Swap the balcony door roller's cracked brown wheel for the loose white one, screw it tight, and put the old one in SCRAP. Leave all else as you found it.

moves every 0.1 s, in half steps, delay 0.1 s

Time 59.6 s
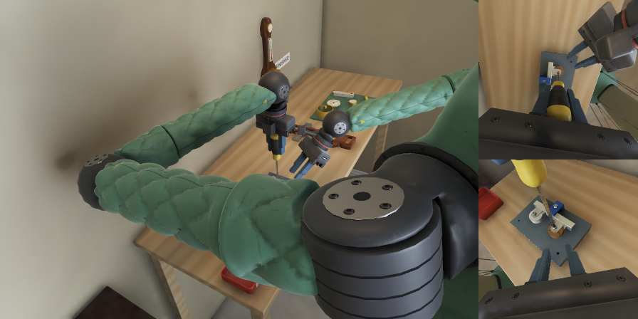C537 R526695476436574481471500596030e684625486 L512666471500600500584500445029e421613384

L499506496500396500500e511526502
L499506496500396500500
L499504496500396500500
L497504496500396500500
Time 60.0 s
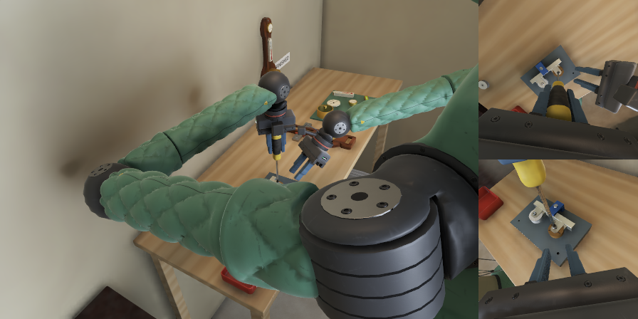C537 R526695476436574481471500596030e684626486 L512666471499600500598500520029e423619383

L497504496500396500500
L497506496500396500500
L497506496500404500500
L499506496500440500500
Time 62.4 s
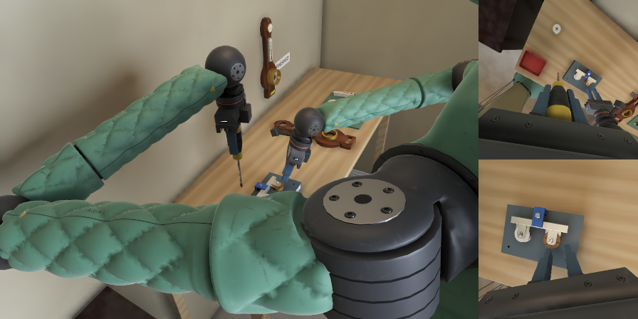C537 R517695474468595499521508597024e659630493 L483629428500600500525500597029e396598340

R482496489495536468500 L447454418498496500500e481464404
R484496493495532472500 L447452418500496500500
R488498492498524478500 L451452417500496500500
R493508495499516484500 L451452419498496500500
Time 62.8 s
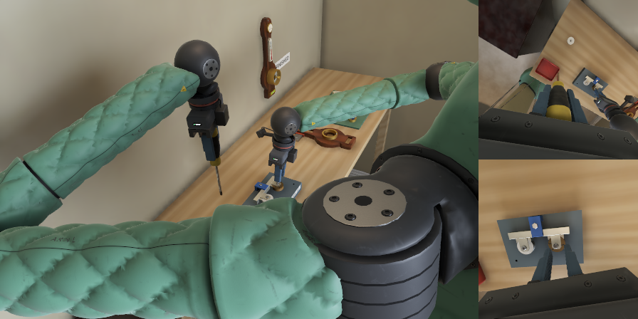C537 R513694472491600501547504588024e642632496 L471618410500600500523500597029e392591317

R497518496498510490500 L457460430498496500500
R500522498 L469470449
R502520500 L482480469
R503518504 L491490485
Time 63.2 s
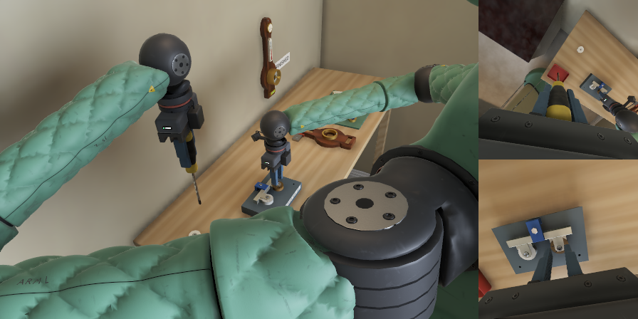C537 R511696471500600500555500583024e635633496 L461610395500600500520500598029e391585296

R502516502500500500476 L499498496
hold
hold
hold
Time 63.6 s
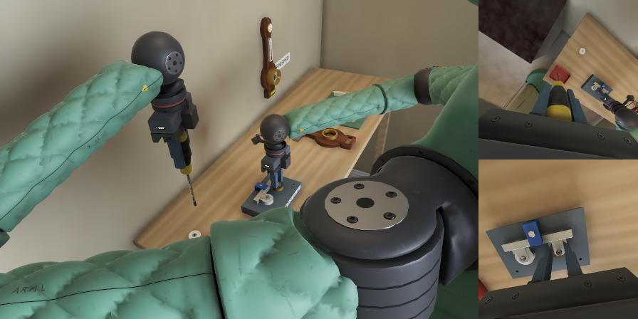C537 R511699471500600500555500583024e635635495 L460608393500600500520500598029e391585293

hold
hold
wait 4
L506500501
L508500501
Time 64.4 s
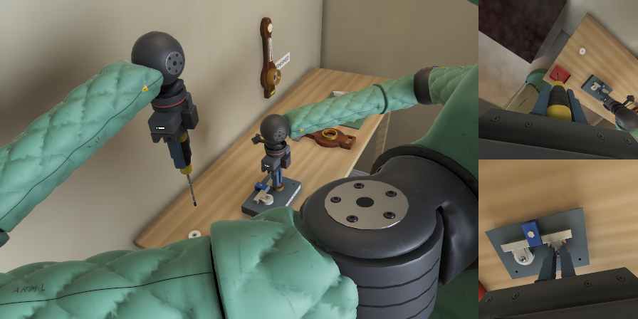C537 R511699472500600500555500583010e635634495 L460608393500600500520500598029e391585292

hold
hold
R501486496
R501470496
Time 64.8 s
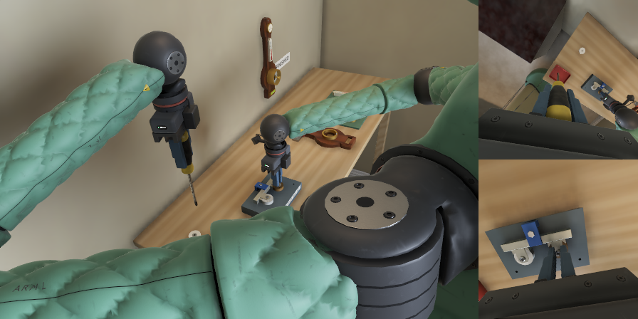C537 R512699472500600500555500583010e635634495 L460608393500600500520500598029e391585293

R504464497
R506470499
R521484504
R542500507
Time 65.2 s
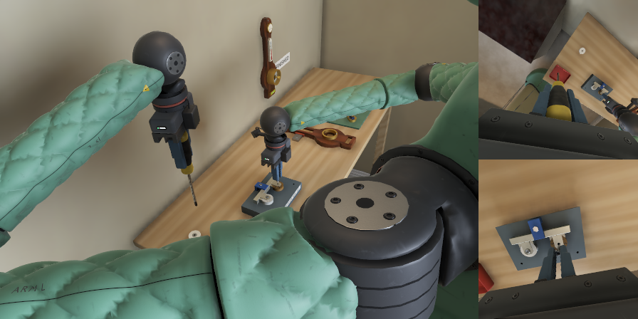C537 R512692471500600500555500584010e636632496 L460608393500600500520500598029e391585293

R559510510
R565516513
R546524508
R523530502e510500498
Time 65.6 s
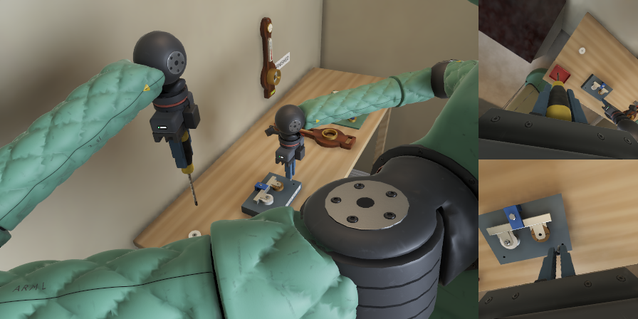C537 R524694474500600500555500583010e647631496 L461608393500600500520500598029e391585293

R506522499e496500501
hold
hold
R504500499
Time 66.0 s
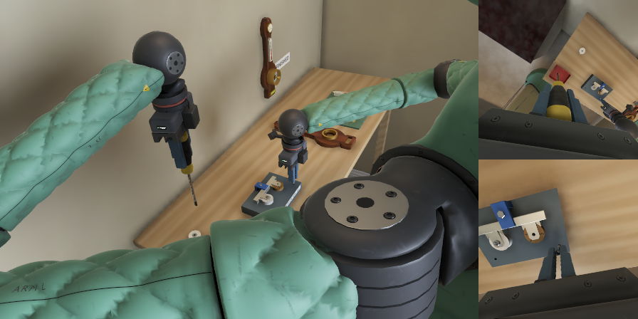C537 R525698474500600500555500584010e649631495 L460608393500600500520500598029e391585293

hold
hold
R504502501
hold
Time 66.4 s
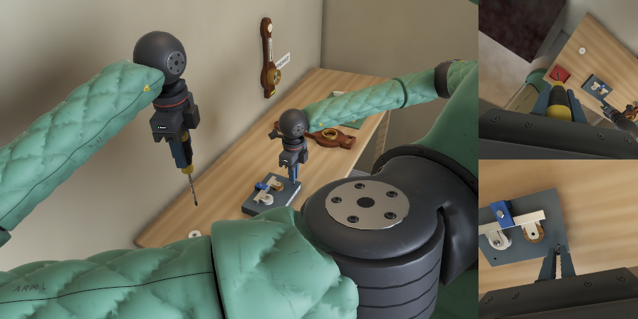C537 R525697474500600500555500584010e649631495 L460608393500600500520500598029e391585293

hold
hold
R506502497
R506504497
R504506497
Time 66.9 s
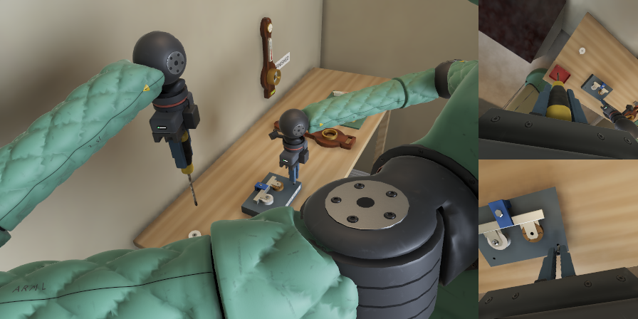C537 R526698474500600500555500583010e650631495 L460608393500600500520500598029e391585293

R504506497
R502508498
R502510500
hold
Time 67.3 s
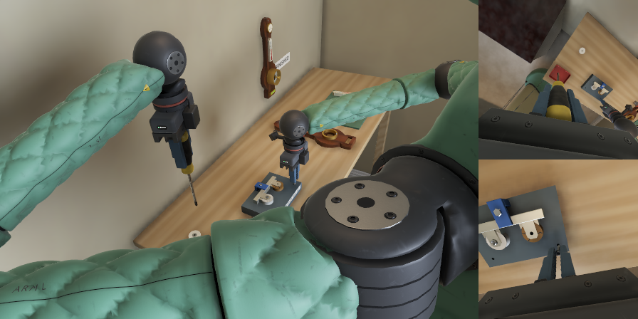C537 R526698474500600500555500584010e650631495 L460608393500600500520500598029e391585293

hold
R504504499
R504496499
hold
hold
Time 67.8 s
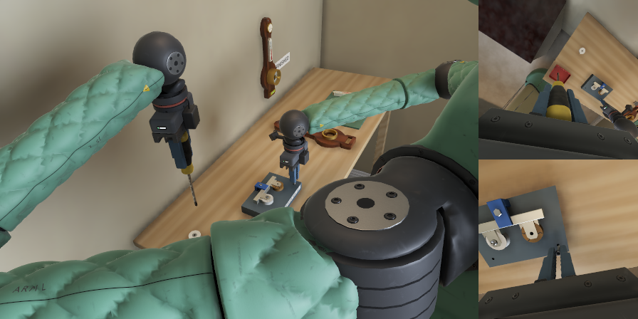C537 R526698474500600500555500584010e650631495 L460608393500600500520500598029e391585293

hold
R502500498499500496500
R502500498498500490500
R500500498498500486500 L502500500
